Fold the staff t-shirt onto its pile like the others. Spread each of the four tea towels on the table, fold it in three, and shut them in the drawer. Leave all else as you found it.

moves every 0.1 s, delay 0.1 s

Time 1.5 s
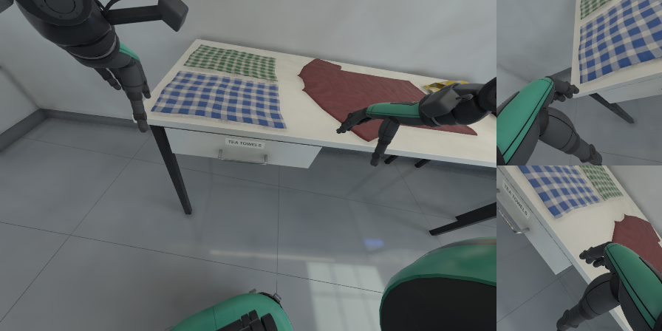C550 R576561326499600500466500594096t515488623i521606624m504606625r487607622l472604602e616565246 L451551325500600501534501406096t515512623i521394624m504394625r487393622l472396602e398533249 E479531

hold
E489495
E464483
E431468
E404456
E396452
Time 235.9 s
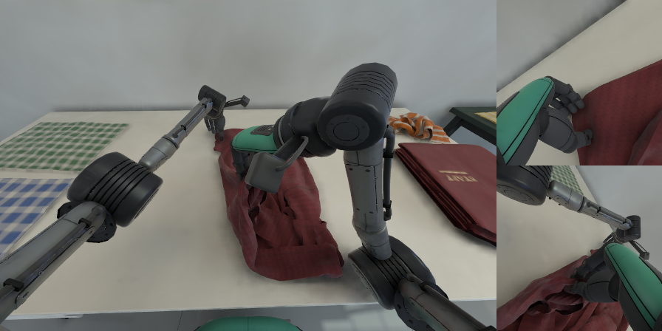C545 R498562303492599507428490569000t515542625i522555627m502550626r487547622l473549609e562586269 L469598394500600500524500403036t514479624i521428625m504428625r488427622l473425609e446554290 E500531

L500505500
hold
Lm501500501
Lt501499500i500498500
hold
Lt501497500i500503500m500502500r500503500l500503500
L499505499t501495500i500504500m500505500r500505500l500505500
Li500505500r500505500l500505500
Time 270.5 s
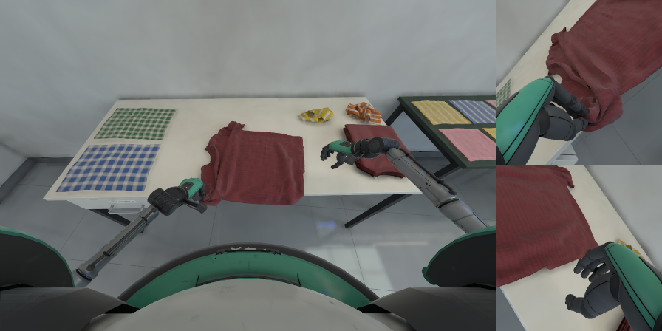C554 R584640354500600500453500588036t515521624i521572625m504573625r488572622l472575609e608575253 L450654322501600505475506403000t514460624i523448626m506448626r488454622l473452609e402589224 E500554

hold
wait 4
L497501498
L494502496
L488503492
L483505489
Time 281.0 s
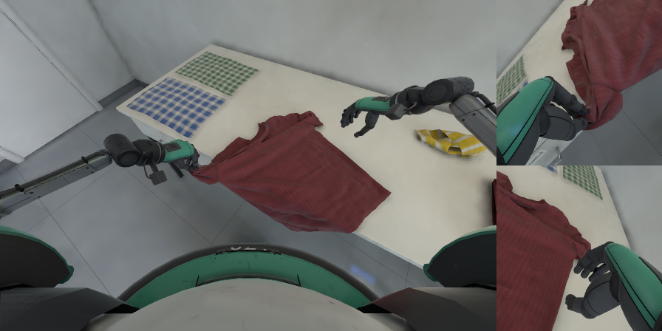C558 R584598347500600501453499588036t515521624i521572625m504573625r488572622l472575609e619558246 L451618322504600504430506429000t514460624i523448626m506448626r488454622l473452609e376555242 E500554

Re505512503 L500500500e494507503
Re504510503 Le495506503
R500501499e503508502 Le497505503
Re502506502 Le498503502
Re501506502 L500501500e498503502
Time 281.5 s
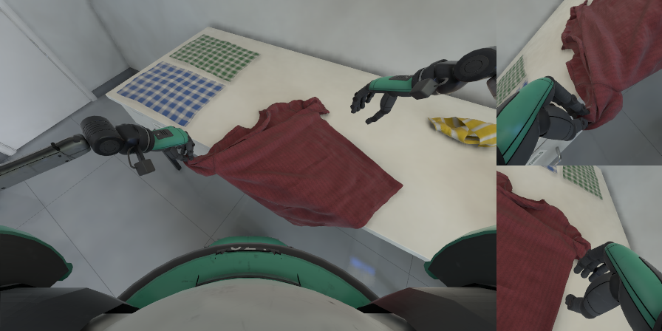C561 R584586343500600501453499588036t515521624i521572625m504573625r488572622l472575609e622552243 L451607318504600504430506429000t514460624i523448626m506448626r488454622l473452609e373547240 E500554

Le499503502
hold
hold
hold
hold
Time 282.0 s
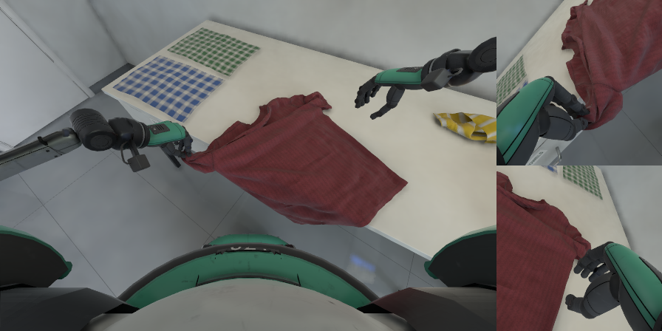C561 R584583342500600501453499588036t515521624i521572625m504573625r488572622l472575609e622551243 L451604317504600504430506429000t514460624i523448626m506448626r488454622l473452609e373545239 E500554

hold
hold
E500491
E500473
E500455
E500452
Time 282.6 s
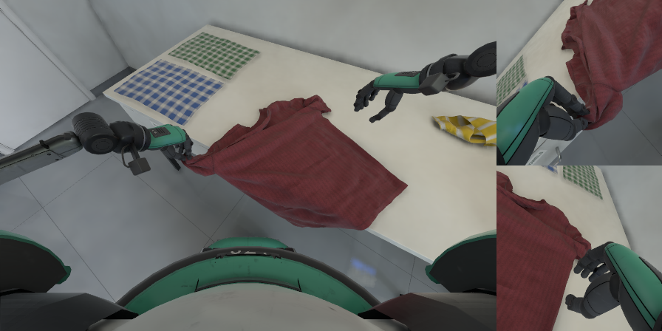C560 R584584341500600501453499588036t515521624i521572625m504573625r488572622l472575609e622551242 L451605317504600504430506429000t514460624i523448626m506448626r488454622l473452609e373545239 E500553

hold
hold
hold
hold
hold
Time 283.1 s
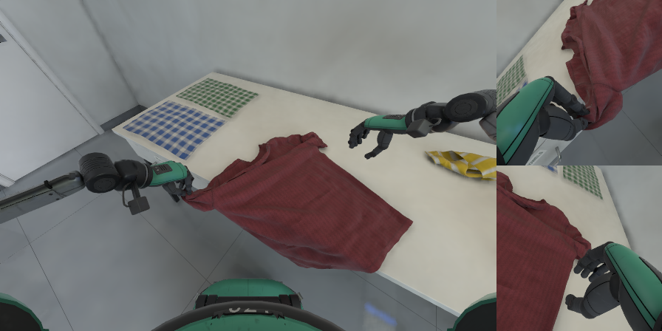C550 R584587339500600501453499588036t515521624i521572625m504573625r488572622l472575609e622555239 L451608314504600504430506429000t514460624i523448626m506448626r488454622l473452609e373549236 E500543

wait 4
R498501504500502500500
R495501510500504500500
R490502520500506500500
R486503529501509500500
R481506536502512500500
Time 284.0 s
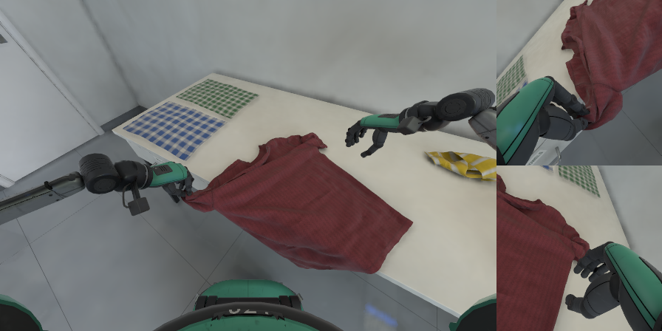C550 R581588344500600500458499591036t515521624i521572625m504573625r488572622l472575609e618560247 L451608314504600504430506429000t514460624i523448626m506448626r488454622l473452609e373549236 E500543

R477507540502514500500
R474509540502515500500
R473510538502515500500
R473512535502514500500
R471512534502512500500
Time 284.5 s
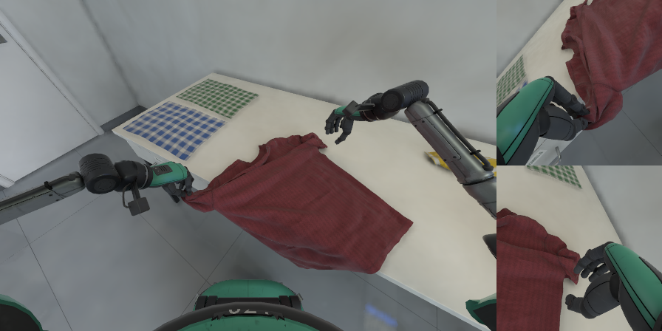C550 R569593363500600502481498598036t515521624i521572625m504573625r488572622l472575609e604569265 L451608314504600504430506429000t514460624i523448626m506448626r488454622l473452609e373549236 E500543

R470515532501503500500
R469517531500493500500
R470520529499487500500
R470521528499486500500
R471522524499487499500
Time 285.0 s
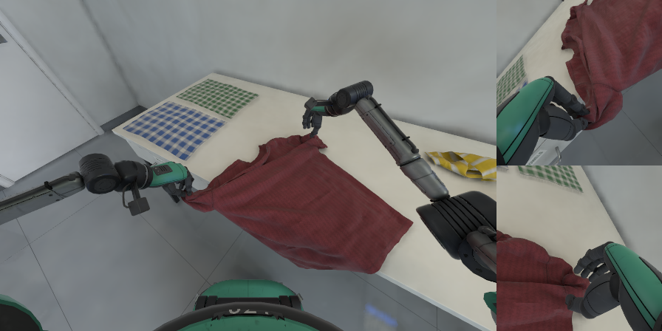C550 R553601379500600501476499597036t515521624i521572625m504573625r488572622l472575609e588569279 L451608314504600504430506429000t514460624i523448626m506448626r488454622l473452609e373549236 E500543

R474520520499489499500
R481515514499492500500
R489510509
R495505503500498500500
hold
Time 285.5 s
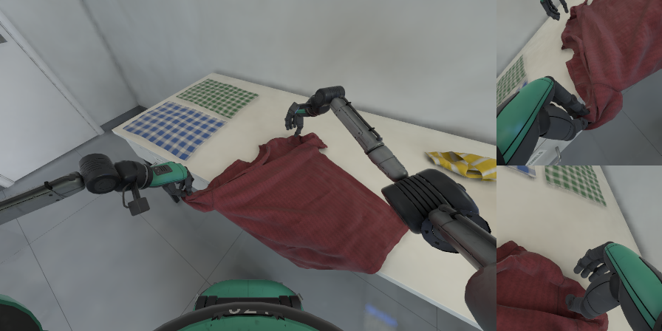C550 R543609387500600499463501593036t515521624i521572625m504573625r488572622l472575609e578567286 L451608314504600504430506429000t514460624i523448626m506448626r488454622l473452609e373549236 E500543

hold
hold
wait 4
R500501500
R500503501
R500507501
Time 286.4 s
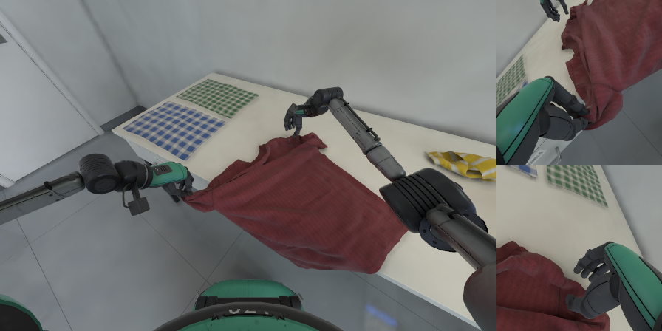C550 R543609387500600499462501593036t515521624i521572625m504573625r488572622l472575609e578567286 L451608314504600504430506429000t514460624i523448626m506448626r488454622l473452609e373549236 E500543

R499509501
R499512501
R499513502
R499514501
R499514501
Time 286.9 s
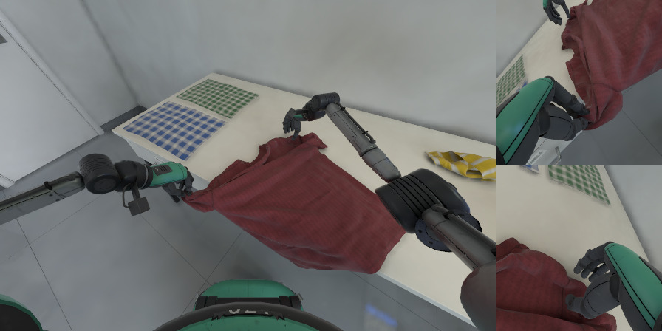C550 R542614388500600499462501593036t515521624i521572625m504573625r488572622l472575609e576568286 L451608314504600504430506429000t514460624i523448626m506448626r488454622l473452609e373549236 E500543

R499514502
R499514502
R498513502
R499511501
R500508501
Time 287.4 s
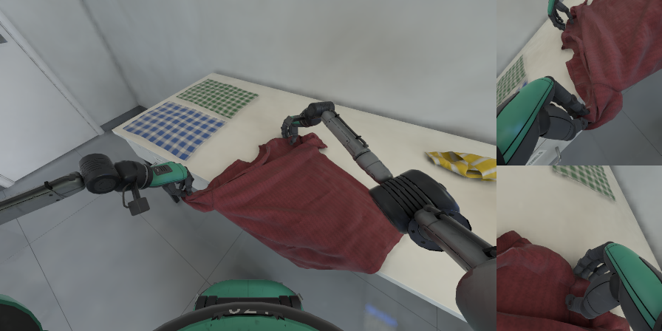C550 R541622389500600499462501593036t515521624i521572625m504573625r488572622l472575609e573569286 L451608314504600504430506429000t514460624i523448626m506448626r488454622l473452609e373549236 E500543

R500505500
hold
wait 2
R500503500
R500504500
hold
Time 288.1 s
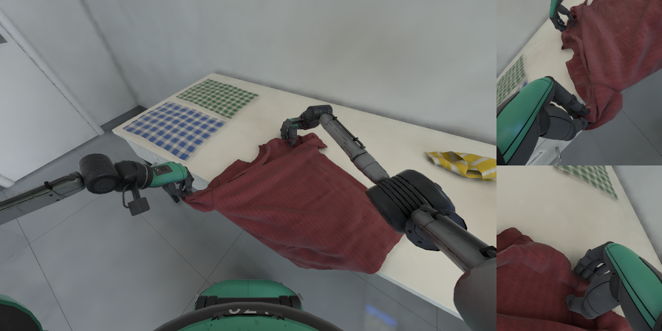C550 R541624389500600499462501593037t515521624i521572625m504573625r488572622l472575609e572569286 L451608314504600504430506429000t514460624i523448626m506448626r488454622l473452609e373549236 E500543

R500504500
hold
Rt501500501
hold
R500505500
R501506500t501501500
R501507499
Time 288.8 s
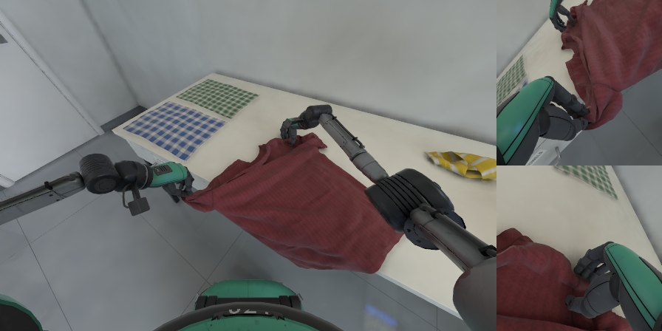C550 R541624389501600499462501593037t515521625i521572625m504573625r488572622l472575609e572569287 L451608314504600504430506429000t514460624i523448626m506448626r488454622l473452609e373549236 E500543

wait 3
Rt501505500i500496500m500495500r500494500l500495500
hold
Ri500496500m500495500r500494500l500495500
Rt501500500i500496500m500495500r500494500l500495500
Ri500496500m500495500r500494500l500495500
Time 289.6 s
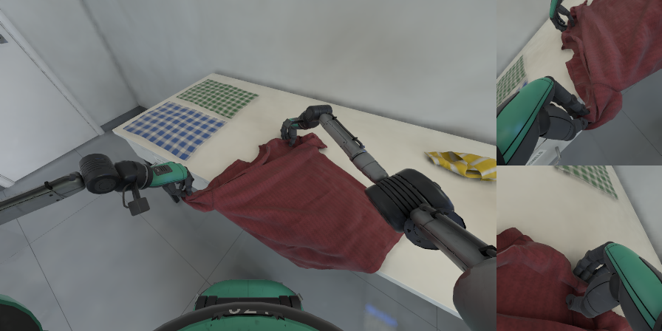C550 R541624389501600499462501593031t515522625i521568625m504568625r488566622l472570609e572569287 L451608314504600504430506429000t514460624i523448626m506448626r488454622l473452609e373549236 E500543

Ri500496500m500495500r500494499l501495500
Ri500496500m500495500r500494499l501495500
Ri500496500m500495500r500494500l500495500
Ri500496500m500495500l500495500
Ri500496500m500495500r500495500l500495500
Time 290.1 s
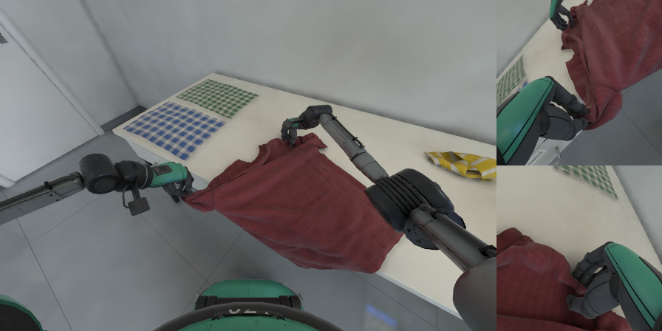C550 R541624389501600499462501593025t515521624i521562625m504560625r488557621l473562609e572569287 L451608314504600504430506429000t514460624i523448626m506448626r488454622l473452609e373549236 E500543

Ri500496500m500495500r500495500l500495500
Ri500495500m500495500r500495500l500495500
Ri500495500m500495500r500495500l500495500
Ri500495500m500494500r500496500l500495500
Ri500495500m500494500l500495500
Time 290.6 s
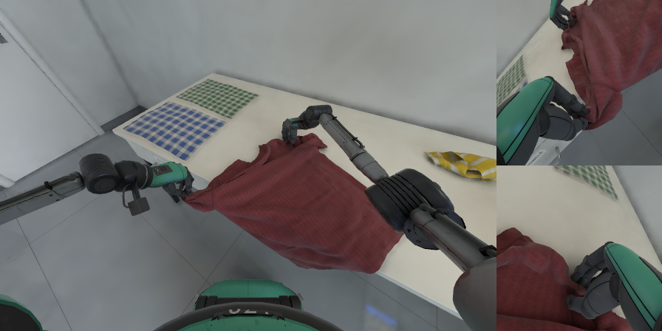C550 R541624389501600499462501593018t515521624i521556625m504553626r488550622l472554609e572569287 L451608314504600504430506429000t514460624i523448626m506448626r488454622l473452609e373549236 E500543

Ri500495500
Ri500494499
Rt501511499i500496499m500498499
Rt502525494i499490496m500494497
Rt504538488i498485493m501491495
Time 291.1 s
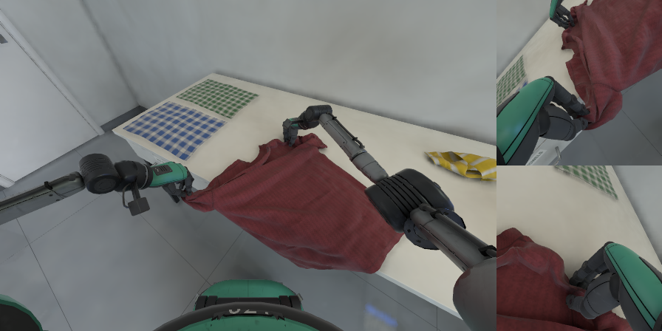C550 R541624389501600499462501593008t515524624i521548625m504546625r488547622l472549609e572569287 L451608314504600504430506429000t514460624i523448626m506448626r488454622l473452609e373549236 E500543

Rt504536486i498483492m501492495
Rt504535485
Rt505535485i498482491
hold
hold
R500502500t505536484 L502499502
